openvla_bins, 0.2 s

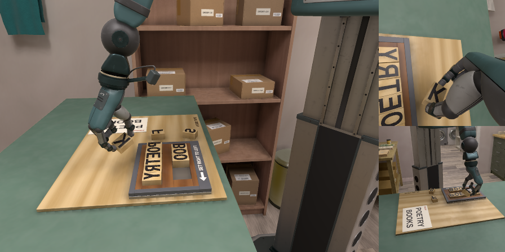R -167 36 599, 18 67 72, -66 63 -41, 25, tips 15 17 124, 15 70 125, 6 44 66. Base. Camera 359, 0 -92 -39

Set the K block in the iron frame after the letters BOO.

142 129 125 143 83 88 28 128 128 128 128 128 128 128 128 128 128 128 128
